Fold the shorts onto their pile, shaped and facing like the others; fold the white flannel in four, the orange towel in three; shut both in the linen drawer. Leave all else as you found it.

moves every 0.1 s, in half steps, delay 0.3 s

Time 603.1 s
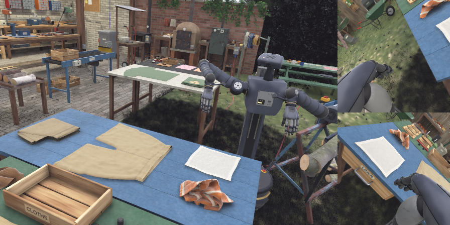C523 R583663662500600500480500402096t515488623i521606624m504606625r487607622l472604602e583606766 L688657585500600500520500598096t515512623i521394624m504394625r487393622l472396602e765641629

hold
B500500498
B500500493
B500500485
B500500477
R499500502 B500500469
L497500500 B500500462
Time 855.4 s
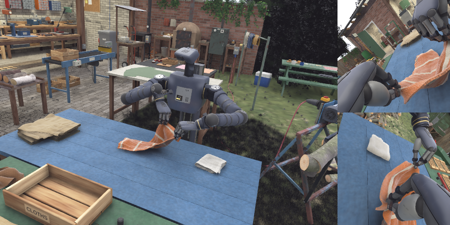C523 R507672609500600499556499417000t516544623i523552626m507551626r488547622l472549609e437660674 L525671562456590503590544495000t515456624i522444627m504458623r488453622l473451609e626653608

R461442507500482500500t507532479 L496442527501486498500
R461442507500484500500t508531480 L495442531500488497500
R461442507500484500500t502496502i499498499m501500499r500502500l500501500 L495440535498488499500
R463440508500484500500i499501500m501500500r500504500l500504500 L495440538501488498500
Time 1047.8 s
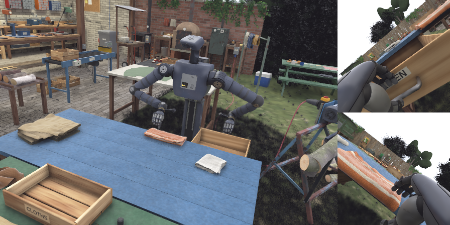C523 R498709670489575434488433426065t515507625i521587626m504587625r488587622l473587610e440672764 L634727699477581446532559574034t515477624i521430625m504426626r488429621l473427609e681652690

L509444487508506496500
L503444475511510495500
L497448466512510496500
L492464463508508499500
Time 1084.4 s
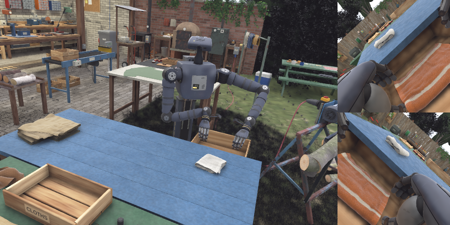C523 R585719652495594468485467407052t515513624i521581625m504580625r488581622l473583610e514703702 L636719630481595474557533575053t515487624i521420625m504419625r488419622l472417609e697637714

L498500499
R498498499t500504500i500496500m500496500r500496500l500498500 L500498500
R500484497502498501500t500511500i500488500m500489500r500489500l500490500 L503486502500502500500
R500464493502494501500t500511499i500495500m500498500r500494500l500495500 L509474504
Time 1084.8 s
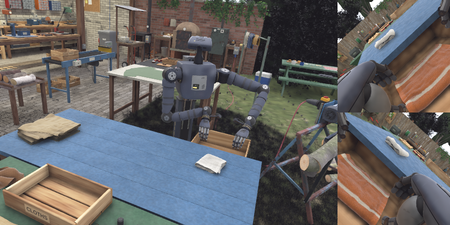C523 R585718652495594468485467407052t515513624i521581625m504580625r488581622l473583610e514703701 L636718630481595474557533575053t515487624i521420625m504419625r488419622l472417609e697636714

R500448486501490498500t500501500m500498500l500500499 L515460503500504500500
R499438480501488498500t500502500i500497500m500496500r500497500l500497499 L521454505502506501500
R498434472500488500500t501511498i500493499m500494499l500495500e507492461 L525450506502506501500
R498436464500488500500t500501500i500499500m500498500l500497500e508490454 L530452506501506498500
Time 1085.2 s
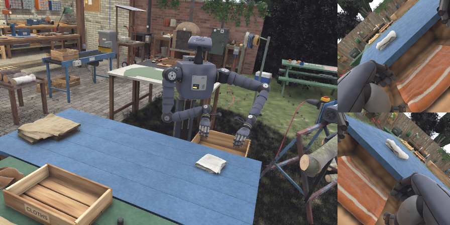C523 R585713651495595468488468406036t515523624i521573625m504574625r488573622l472576610e515702700 L638714630481595474558533575053t515487624i521420625m504419625r488419622l472417609e698634714

R498446457502488501500t500506499i500498500m500498500l500498500 L531456507501506498500
R495456451503488500500t501518495i500490498m500494499 L533462508503506500500
R493464439506488499500t500502500i500499500m500499500 L536466508503506500500
R491468428506490499500t501512497i500493499m500496499 L540468506501506498500
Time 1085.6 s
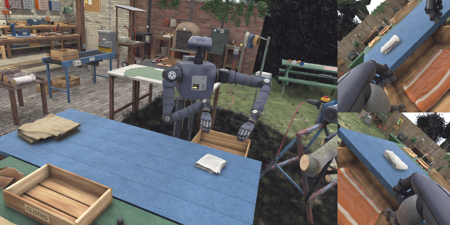C523 R585701645498595468495468405026t516528623i521569624m504570625r488570622l472573609e516701693 L642705631480595475561532572053t515487624i521420625m504419625r488419622l472417609e700625718

R492472421504492501500t499487503i500505502m500503501 L541470507501506498500
R491476415504490501500e496478446 L543476508503506500500
R491482415506490499500e492476448 L540482509503506500500
R491488415506492499500e493476454 L539488507501506498500
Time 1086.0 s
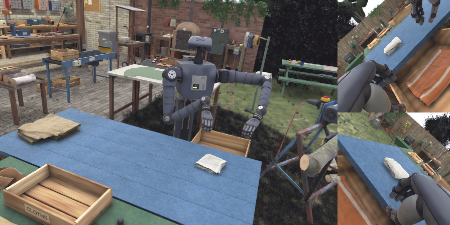C523 R584692630501596472504472404014t516537622i521565624m504567624r488570622l472572609e517698684 L651696633479595477565531570053t515487624i521420625m504419625r488419622l472417609e701620723

R494494418507492500500e492472453 L539492507502506497500
R497498420507492500500e482462439 L538498509502506497500
R497498420507494500500e474452428 L536500508501508498500
R498498418509496501500e483452437 L536502508501508498500
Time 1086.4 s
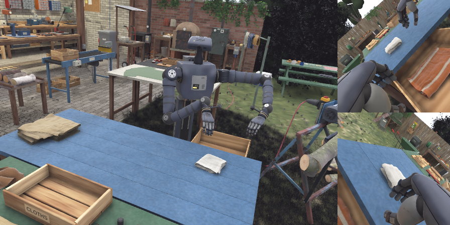C523 R582688612503597477511477403029t515525624i521569626m504569625r488570622l472572609e516693673 L660693635479596479568529567053t515487624i521420625m504419625r488419622l472417609e702618728

R498498418509494501500e500460454 L534500507501506498500
R500500420507494500500e499458456 L533500508503506500500
R499500421507494500500e497452452 L534500511503508500500
R497500420509496501500e505452457 L532500510501506498500
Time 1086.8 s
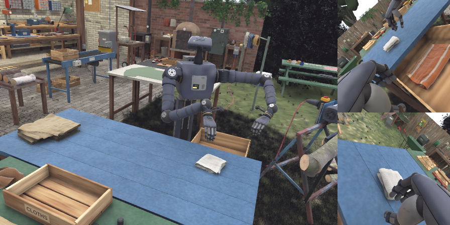C523 R582688595502599484515484403029t515525624i521569626m504569625r488570622l472572609e513684659 L668693637480596482572527564053t515487624i521420625m504419625r488419622l472417609e703619729

R494504421509496501500 L532500510501506498500
R495508423506498502500 L532500510501506498500
R493516429506500502500 L528500509
R493520439506500502500 L523500509500504500500
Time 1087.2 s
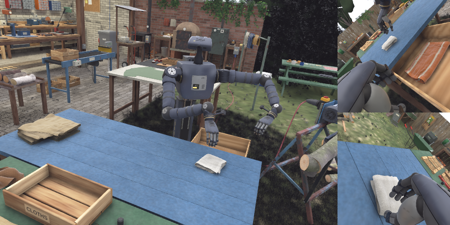C523 R582688580502599490519490402029t515525624i521569626m504569625r488570622l472572609e514674650 L674693639479596484575526561053t515487624i521420625m504419625r488419622l472417609e703619730

R493520451504500501500 L519498508
R496516463503500500500 L513498506500502500500
R497508481 L508500503
L502500501
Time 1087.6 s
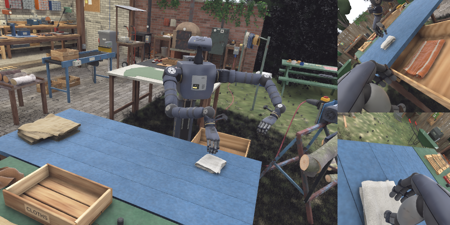C523 R580691565501600496520496402029t515525624i521569626m504569625r488570622l472572609e519666644 L681693641479597485577526558053t515487624i521420625m504419625r488419622l472417609e703620730

hold
hold
R498506496
R497510491502500501500
R496512485
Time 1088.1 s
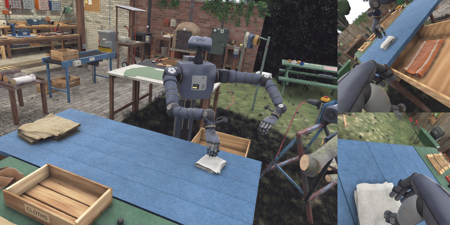C523 R580693559501600497520497402029t515525624i521569626m504569625r488570622l472572609e521663643 L682693642479597485578526557053t515487624i521420625m504419625r488419622l472417609e703620731

R497514483502500501500
R494520484502500501500
R495522487502500501500
R495524489502500501500
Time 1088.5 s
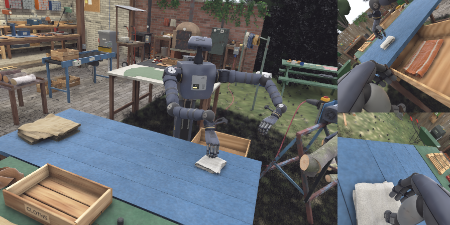C523 R579695558501600498520498402029t515525624i521569626m504569625r488570622l472572609e522663642 L682693642479597485578526557053t515487624i521420625m504419625r488419622l472417609e703620731

R499526494
R500526497
R498524499
R498518499
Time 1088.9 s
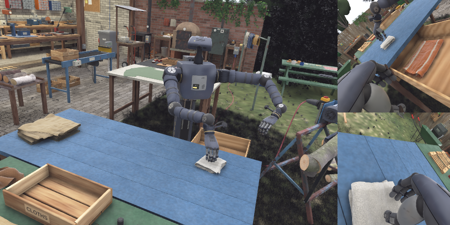C523 R578699555500600500520500402029t515525624i521569626m504569625r488570622l472572609e524661642 L682693642479597485578526558053t515487624i521420625m504419625r488419622l472417609e703620731

R500516500
R500508500
hold
hold
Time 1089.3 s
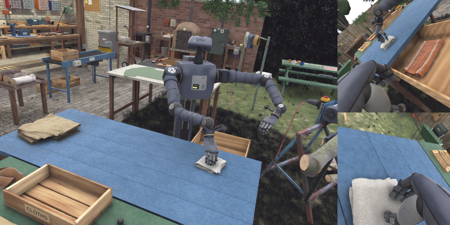C523 R578704554499600500520500402029t515525624i521569626m504569625r488570622l472572609e525662642 L682693642479597485578526558053t515487624i521420625m504419625r488419622l472417609e703620731

hold
R500502500
hold
R499502502
R499502502
